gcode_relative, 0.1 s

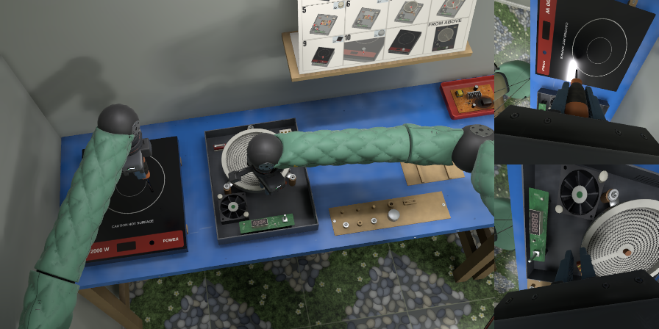R 699 163 97, 1 0 -100, 95 32 1, 14. L 772 468 247, 0 0 -100, 99 -12 0, 29. Base. Camera 105 317 1415, 46 -8 -89, -26 -96 -5

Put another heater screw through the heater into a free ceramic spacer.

T1 G91 G1 X-11.6 Y-21.2 Z0.7 A0.0 B-0.1 C-2.0 S14.0
T2 G91 G1 X0.0 Y0.4 Z-0.2 A0.0 B0.0 C0.0 S0.0
